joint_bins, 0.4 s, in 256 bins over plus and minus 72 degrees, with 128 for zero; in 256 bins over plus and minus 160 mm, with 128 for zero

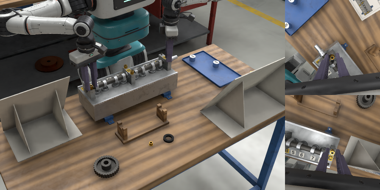R joints 121 83 -114 125 -83 94 38, 340 -362 166, 0 0 -100, 6 -100 0, 23. L joints 91 17 -83 105 93 -97 -38, 381 15 166, 0 0 -100, 81 -59 0, 23. Torso joints 376. Base. Camera 1321 -900 995, -61 49 -62, 63 78 0

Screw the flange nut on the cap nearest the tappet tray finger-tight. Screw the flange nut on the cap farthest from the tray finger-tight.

121 128 134 128 127 128 42 46 128 128 128 128 128 128 214 46 130 128 128 128
